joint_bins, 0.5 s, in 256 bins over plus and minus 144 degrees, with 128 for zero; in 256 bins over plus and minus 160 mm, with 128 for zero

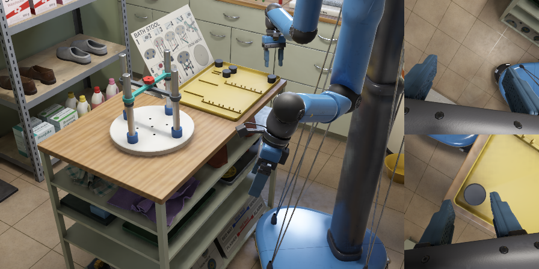R joints 82 2 88 2 -105 4, 127 -518 90, -1 26 -96, 100 7 1, 52. L joints 44 -3 118 11 -101 124, 379 449 231, 30 4 -95, -24 -96 -12, 94. Torso joints 842. Base. Camera 595 1431 1047, -6 -83 -56, -100 8 -1

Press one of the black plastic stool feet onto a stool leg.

128 128 126 128 130 128 140 128 128 128 128 128 128 255 128 128 128 128
